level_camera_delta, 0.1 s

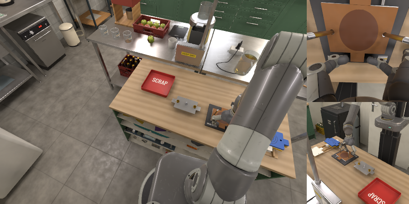R 455 843 365, 0 100 0, 92 0 -39, 48, tips 0 -37 159, 30 124 157, 0 35 161, -30 124 157. Base. Camera 1729, 0 83 55, 100 0 0

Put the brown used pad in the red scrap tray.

R499503500500500500501t500500500i500501500m500500500r500499501 B500500500
